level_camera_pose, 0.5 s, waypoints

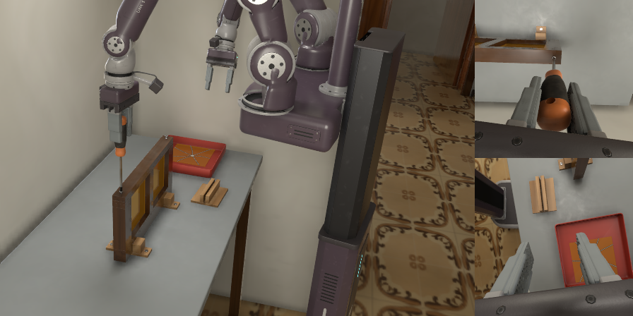R -17 615 1775, -9 91 -41, -98 0 21, 57. L -234 558 1228, 0 100 0, -35 0 -94, 33. Base. Camera 928, 3 44 90, 100 -8 0
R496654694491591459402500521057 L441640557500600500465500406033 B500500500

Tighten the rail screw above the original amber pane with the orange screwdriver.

R496654694491590458402500521057 L441640557500600500400500499000
